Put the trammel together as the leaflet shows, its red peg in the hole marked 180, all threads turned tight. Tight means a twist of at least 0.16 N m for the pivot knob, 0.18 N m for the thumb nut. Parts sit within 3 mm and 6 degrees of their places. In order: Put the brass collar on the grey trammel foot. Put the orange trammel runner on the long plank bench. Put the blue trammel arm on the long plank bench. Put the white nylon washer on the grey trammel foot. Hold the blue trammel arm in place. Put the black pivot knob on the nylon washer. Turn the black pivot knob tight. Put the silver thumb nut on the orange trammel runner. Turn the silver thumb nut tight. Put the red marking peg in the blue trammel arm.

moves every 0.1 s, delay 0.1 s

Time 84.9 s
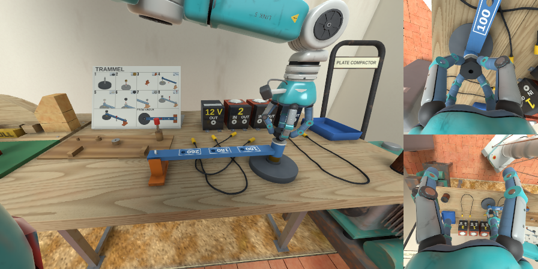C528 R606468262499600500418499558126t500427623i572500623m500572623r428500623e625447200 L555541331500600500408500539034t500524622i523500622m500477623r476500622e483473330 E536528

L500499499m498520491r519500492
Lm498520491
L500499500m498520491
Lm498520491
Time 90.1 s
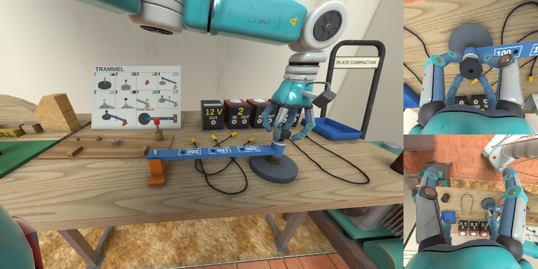C528 R606468262499600500418499558126t500427623i572500623m500572623r428500623e625447200 L555542332500600500441500419049t500531622i531500623m500469623r469500623e482476330 E536528

L500498499500447500500
L499499499500447500500
L499499499500446500500
L499498499500446500500t500501500
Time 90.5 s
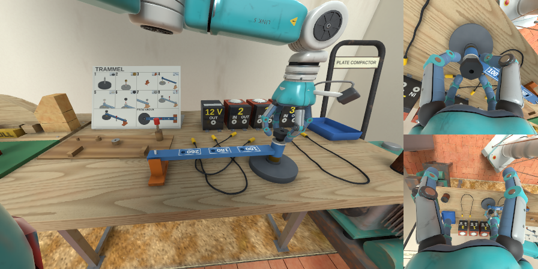C528 R606468262499600500418499558126t500427623i572500623m500572623r428500623e625447200 L555542331500600500515500401050t500531622i532500623m500468623r468500623e482476330 E536528

L500498499500447500500
L500498499500447500500
L499499499500447500500
L499499499500447500500
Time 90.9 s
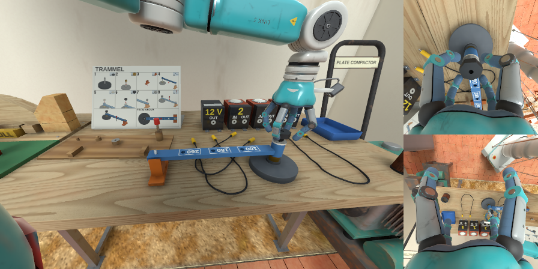C528 R606468262499600500418499558126t500427623i572500623m500572623r428500623e625447200 L555542331500600500580500441051t500532623i532500623m500468623r468500623e482476330 E536528

L499499499500447501500
L500498499500447501500
L500498499501447500500
L499498499501447500500
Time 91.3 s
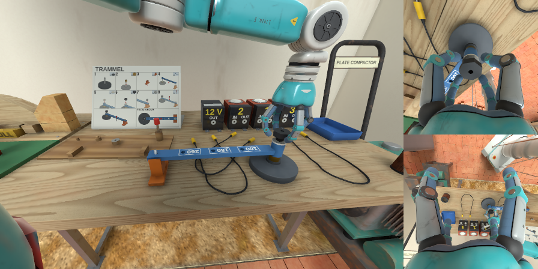C528 R606468262499600500418499558126t500427623i572500623m500572623r428500623e625447200 L555542331500600500599500514051t500532623i532500623m500468623r468500623e483475330 E536528

L499499500500447500500
L500499500500447500500
L500499499500447500500
L499498499500448500500
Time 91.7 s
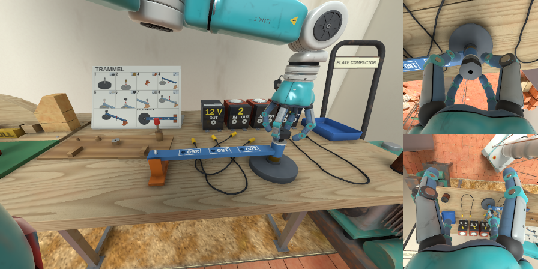C528 R606468262499600500418499558126t500427623i572500623m500572623r428500623e625447200 L555542331500600500560500580051t500532623i532500623m500468623r468500623e483475330 E536528

L499498499500457500500
L499498499500468500500
L500499499500482500500
hold
